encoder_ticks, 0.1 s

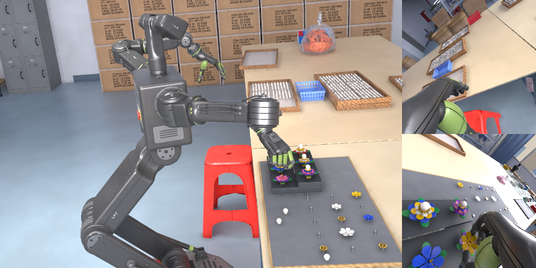R joints 97 47 -113 129 -118 105 -33, 385 -252 76, 0 0 -100, 44 -90 0, 19, tips 17 23 106, 17 69 107, 6 43 68, -10 41 61, -22 40 55. L joints 59 121 -48 124 104 -57 11, 314 456 253, 0 0 -100, -100 0 0, 96, tips 15 12 123, 21 -106 124, 4 -106 125, -13 -107 122, -28 -104 102. Torso joints 344. Base. Camera -153 -1725 815, 17 92 -35, 97 -21 -9
3154,2582,760,3519,707,3237,1670,19,17,23,106,17,69,107,6,43,68,-10,41,61,-22,40,55,2725,3421,1497,3458,3230,1400,2176,96,15,12,123,21,-106,124,4,-106,125,-13,-107,122,-28,-104,102,344,0,0,2048

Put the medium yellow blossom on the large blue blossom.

3183,2453,724,3470,793,3215,1779,17,17,23,105,17,66,107,6,43,69,-10,41,61,-21,40,55,2726,3422,1489,3461,3226,1407,2177,96,15,12,123,21,-106,124,4,-106,125,-13,-107,122,-28,-104,102,349,0,0,2048
